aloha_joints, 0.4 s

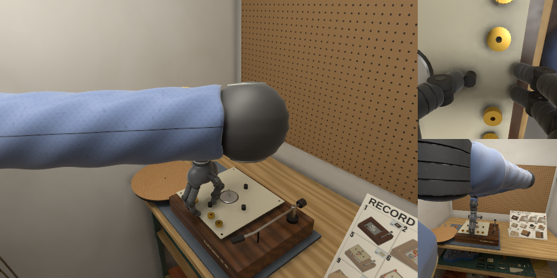R joints 91 52 -110 108 -71 -6 -19, 689 -337 130, 1 0 -100, -96 27 0, 54, tips 0 -38 176, 15 39 179, -15 39 179. Torso joints 889. Base. Camera 121 -862 796, 67 58 -47, 63 -77 -5
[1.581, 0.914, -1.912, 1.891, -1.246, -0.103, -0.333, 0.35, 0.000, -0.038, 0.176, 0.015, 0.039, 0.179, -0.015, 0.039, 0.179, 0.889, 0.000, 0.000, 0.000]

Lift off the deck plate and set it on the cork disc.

[1.642, 0.928, -1.901, 1.937, -1.288, -0.082, -0.300, 0.26, 0.000, 0.000, 0.161, 0.015, 0.005, 0.168, -0.015, 0.005, 0.168, 0.889, 0.000, 0.000, 0.000]
